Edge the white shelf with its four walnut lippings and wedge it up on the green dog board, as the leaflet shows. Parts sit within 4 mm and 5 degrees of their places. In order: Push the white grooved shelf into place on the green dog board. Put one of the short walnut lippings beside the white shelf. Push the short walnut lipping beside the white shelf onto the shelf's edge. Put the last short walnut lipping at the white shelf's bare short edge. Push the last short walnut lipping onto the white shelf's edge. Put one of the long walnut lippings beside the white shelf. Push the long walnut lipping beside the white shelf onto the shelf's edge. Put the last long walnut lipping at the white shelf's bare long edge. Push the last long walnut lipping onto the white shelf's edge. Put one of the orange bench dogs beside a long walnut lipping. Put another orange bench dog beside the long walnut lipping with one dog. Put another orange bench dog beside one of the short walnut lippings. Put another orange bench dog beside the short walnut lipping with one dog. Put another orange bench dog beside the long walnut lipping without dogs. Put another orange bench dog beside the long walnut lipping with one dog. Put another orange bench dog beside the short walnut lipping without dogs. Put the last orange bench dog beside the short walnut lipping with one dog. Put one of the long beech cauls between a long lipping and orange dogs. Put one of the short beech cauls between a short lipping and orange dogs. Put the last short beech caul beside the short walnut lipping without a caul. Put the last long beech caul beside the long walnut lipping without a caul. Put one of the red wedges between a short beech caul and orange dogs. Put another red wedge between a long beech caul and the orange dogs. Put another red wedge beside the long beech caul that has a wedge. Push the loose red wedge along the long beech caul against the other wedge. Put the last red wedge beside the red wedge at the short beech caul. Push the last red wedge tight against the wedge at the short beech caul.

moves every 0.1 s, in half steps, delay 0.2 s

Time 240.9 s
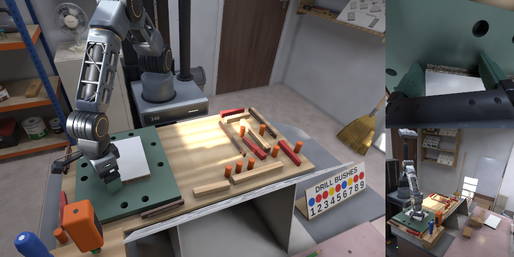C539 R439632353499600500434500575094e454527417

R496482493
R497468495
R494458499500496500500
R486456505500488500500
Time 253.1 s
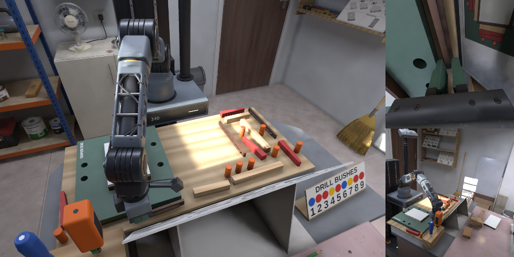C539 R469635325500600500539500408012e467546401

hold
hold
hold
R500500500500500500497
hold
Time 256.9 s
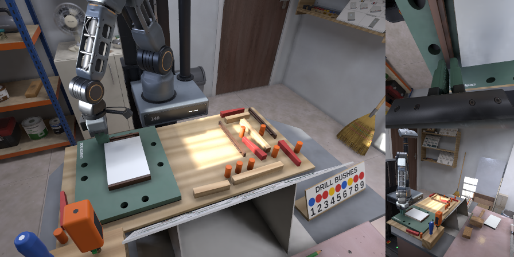C539 R425629391500600501535500406008e450514440

hold
hold
R500488500
R502480500
R512480509
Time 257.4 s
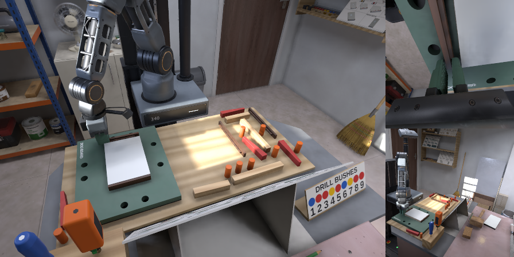C539 R425629391500600501535501406012e450514441

R526488521
R540494537
R550498546
R545506541500500502500
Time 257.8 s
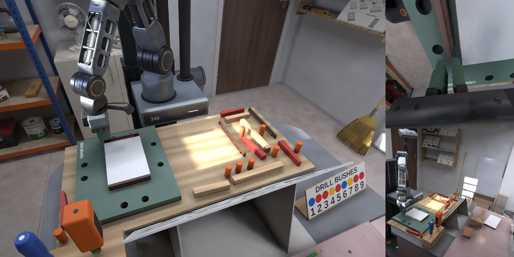C539 R428626393500600501535500406012e453512444

R533514531
R518524517
R507530506
R502526500
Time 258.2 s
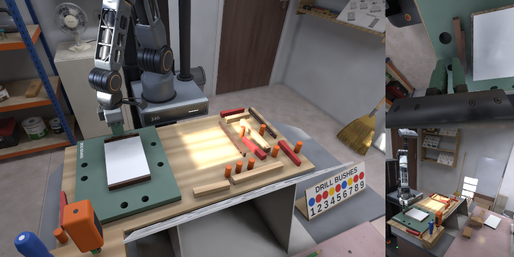C539 R437627402499600500535501406012e457510449

R500516498
R501508494
R503502488
R506500483
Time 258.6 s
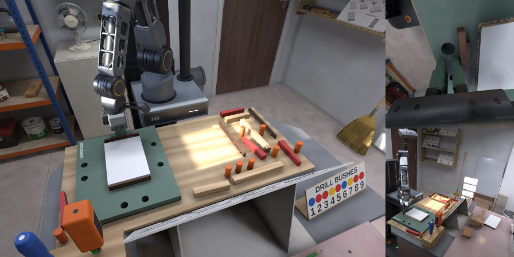C539 R438632402499600500535501406012e456511446

R507500481
R506500483
R503500488
hold
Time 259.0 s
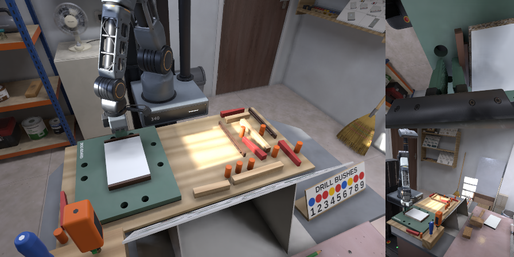C539 R439632399499600500535501406012e456512444

R500500498
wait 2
R500498502
R499496506
R500480506
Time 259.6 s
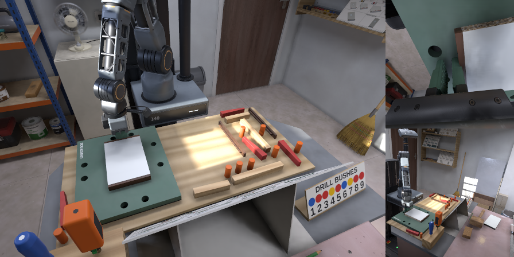C539 R439632397499600500535501406012e456512443

R509462504498496500500
R537444509498488500500
R566438517500478500500
R591448523502470500500
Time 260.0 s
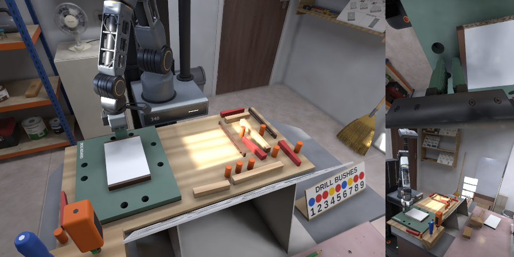C539 R440628398499600500536500407012e457511448

R605466525502464499513
R607480519500464498500
R604488512500466498500
R613494517500464498500
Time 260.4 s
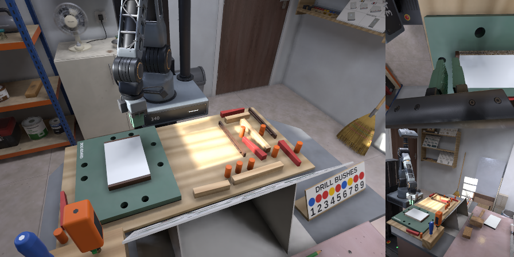C539 R457618402499600500554501416012e464508463

R622498523500460498500
R621500535500458498500
R614500538500460498500
R613500535502462499500
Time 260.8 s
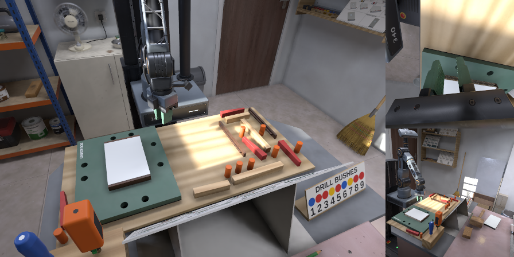C539 R480616406499600499574500432025e465507466

R616502530502462499500
R623502528500460498500
R627500529500458498500
R630500531500456498500
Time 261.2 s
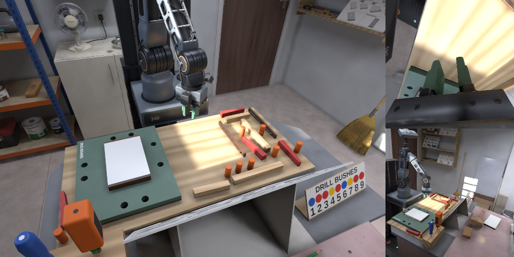C539 R508616414498600500591501459025e470508462

R633502530500456498500
R633504530500456498500
R631504530502456499500
R631508530502456499500
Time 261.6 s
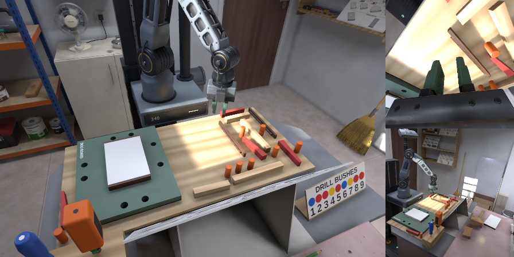C539 R531616419499600499599501485025e480510458

R631514530500458498500
R619526527500462498500
R599534523500468498500
R566538515500478498500
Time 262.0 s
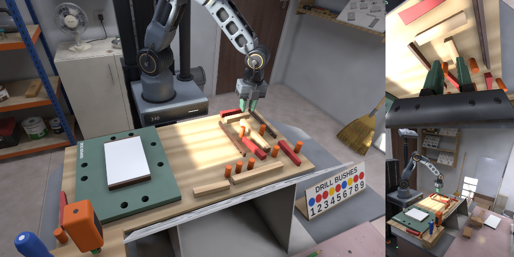C539 R561618426499600499598501519025e501518454

R533534507500488498500
R512522501
hold
hold
